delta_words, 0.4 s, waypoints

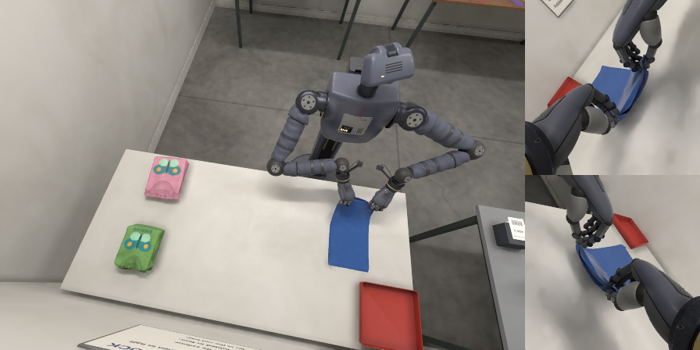R 438 1201 412, 3 100 -9, 37 -9 -92, 0, tips 16 44 122, 21 58 124, 4 59 125, -13 55 122, -27 57 110. L 571 1201 387, -5 100 -6, 67 8 74, 0, tips 16 -43 123, 21 -57 126, 4 -55 125, -13 -50 122, -27 -52 109. Base. Camera 1298, 0 91 42, 100 -1 0

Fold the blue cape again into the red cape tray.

R left 3 up 13 near 14 tipnear 1t501505498i499495499m500499500r500500500l500500500 L left 3 up 14 near 14 tipnear 1t501492497i500508497m501502499r500500500l500500500 B500500500
